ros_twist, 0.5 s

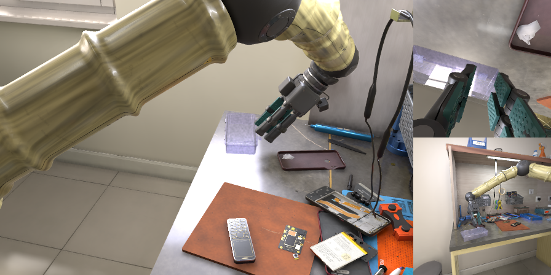R 799 -437 64, -25 55 -80, -91 -42 0, 29. Camera -14 -713 563, 74 41 -53, 48 -88 0

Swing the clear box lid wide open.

twist: {linear: {x: -0.004, y: 0.021, z: -0.029}, angular: {x: 0.15, y: 0.06, z: 0.01}}
gripper: {position: 0.029}
